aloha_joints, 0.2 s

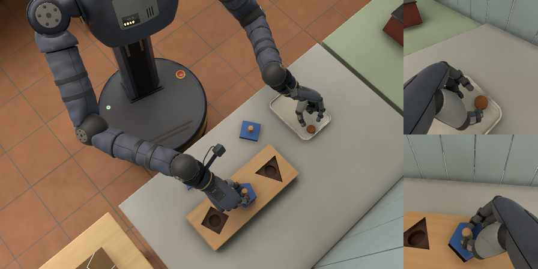R joints 49 9 -44 72 39 -52 47, 681 50 73, 2 60 -80, 100 5 7, 5, tips 15 33 124, 16 61 125, 7 45 63, -10 43 56, -22 42 51. L joints 14 30 -13 109 -9 -89 106, 573 368 37, 58 -9 -81, -16 -99 0, 22, tips 15 -21 124, 16 -73 125, 7 -44 74, -10 -40 66, -22 -39 60. Torso joints 652. Base. Camera 873 -189 1254, -32 17 -93, 47 89 0
[0.247, 0.517, -0.223, 1.911, -0.156, -1.547, 1.858, 0.23, 0.015, -0.021, 0.124, 0.016, -0.073, 0.125, 0.007, -0.044, 0.074, -0.010, -0.040, 0.066, -0.022, -0.039, 0.060, 0.861, 0.155, -0.761, 1.258, 0.681, -0.906, 0.815, 0.05, 0.015, 0.033, 0.124, 0.016, 0.061, 0.125, 0.007, 0.045, 0.063, -0.010, 0.043, 0.056, -0.022, 0.042, 0.051, 0.652, 0.000, 0.000, 0.000]

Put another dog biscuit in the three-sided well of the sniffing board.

[0.258, 0.495, -0.241, 1.850, -0.179, -1.500, 1.871, 0.23, 0.015, -0.021, 0.124, 0.015, -0.073, 0.125, 0.007, -0.044, 0.074, -0.010, -0.040, 0.065, -0.021, -0.039, 0.059, 0.850, 0.153, -0.764, 1.257, 0.667, -0.896, 0.823, 0.00, 0.016, 0.045, 0.120, 0.018, 0.049, 0.121, 0.007, 0.045, 0.063, -0.010, 0.042, 0.056, -0.022, 0.042, 0.051, 0.652, 0.000, 0.000, 0.000]
